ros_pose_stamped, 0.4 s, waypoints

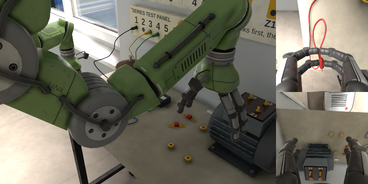R 376 -263 207, 0 0 -100, 0 100 0, 126, tips 18 -74 147, 18 74 147, -18 74 147, -18 -74 147. L 384 393 32, 2 0 -100, -8 -100 0, 0, tips 18 0 129, 18 -13 129, -18 -12 131, -18 10 129. Base. Camera -78 -494 577, 59 62 -52, 71 -70 -3
right_pose: {position: {x: 0.3759, y: -0.2629, z: 0.2071}, orientation: {x: 0.000, y: -1.000, z: 0.000, w: 0.001}}
right_gripper: {position: 0.1261}
right_thumb: {thumb_x: 0.0184, thumb_y: -0.0738, thumb_z: 0.1467}
right_index: {index_x: 0.0184, index_y: 0.0737, index_z: 0.1467}
right_middle: {middle_x: -0.0184, middle_y: 0.0737, middle_z: 0.1467}
right_ring: {ring_x: -0.0184, ring_y: -0.0737, ring_z: 0.1467}
left_pose: {position: {x: 0.3837, y: 0.3932, z: 0.0319}, orientation: {x: 0.999, y: -0.042, z: 0.008, w: 0.002}}
left_gripper: {position: 0.0000}
left_thumb: {thumb_x: 0.0179, thumb_y: -0.0003, thumb_z: 0.1290}
left_index: {index_x: 0.0184, index_y: -0.0133, index_z: 0.1287}
left_middle: {middle_x: -0.0184, middle_y: -0.0123, middle_z: 0.1305}
left_ring: {ring_x: -0.0184, ring_y: 0.0103, ring_z: 0.1285}
base: {forward: 0.0000, left: 0.0000, turn_left: 0.000}

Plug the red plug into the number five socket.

right_pose: {position: {x: 0.3756, y: -0.2631, z: 0.2071}, orientation: {x: 0.000, y: -1.000, z: 0.000, w: 0.000}}
left_pose: {position: {x: 0.4068, y: 0.3739, z: 0.1053}, orientation: {x: 0.990, y: 0.142, z: 0.010, w: 0.009}}
left_thumb: {thumb_x: 0.0180, thumb_y: -0.0102, thumb_z: 0.1213}
left_index: {index_x: 0.0184, index_y: 0.0027, index_z: 0.1192}
left_middle: {middle_x: -0.0184, middle_y: 0.0097, middle_z: 0.1165}
left_ring: {ring_x: -0.0184, ring_y: -0.0082, ring_z: 0.1176}
base: {forward: -0.0001, left: 0.0000, turn_left: 0.000}
